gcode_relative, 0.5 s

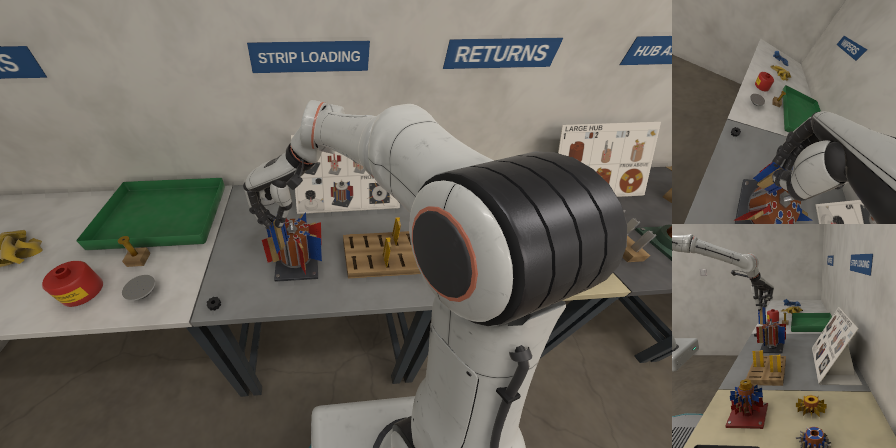R 563 261 261, -2 0 -100, 39 92 -1, 2, tips 21 56 176, 33 79 178, 10 79 178, -14 61 79, -31 60 72. Base. Camera 23 150 756, 72 -6 -69, -9 -100 0

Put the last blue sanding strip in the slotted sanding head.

G91 G1 X-1.4 Y-3.2 Z-25.7 A1.4 B-0.6 C1.0 S0.0
